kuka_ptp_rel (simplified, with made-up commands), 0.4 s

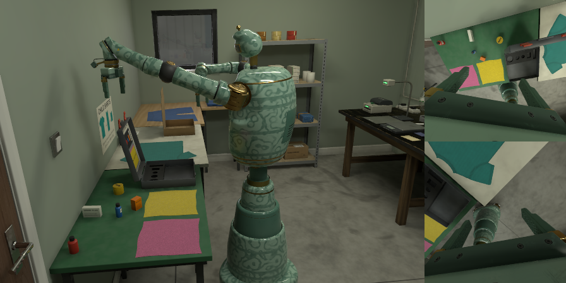R joints 107 47 -99 100 -116 110 -163, 466 -241 372, 0 0 -100, 0 -100 0, 110. L joints 116 26 -89 17 147 -150 58, 566 427 544, 0 0 -100, 11 -99 0, 110. Torso joints 443. Base. Camera -531 1572 803, 43 -84 -32, -89 -45 -3

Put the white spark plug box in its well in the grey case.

R: PTP_REL {A1 0.00, A2 -0.08, A3 0.00, A4 -0.05, A5 0.00, A6 0.02, A7 0.02}
L: PTP_REL {A1 -0.03, A2 -0.36, A3 0.02, A4 -0.83, A5 -0.30, A6 0.12, A7 -0.61}
SET_base({forward 31.1, left 33.2, turn_left 0.18})
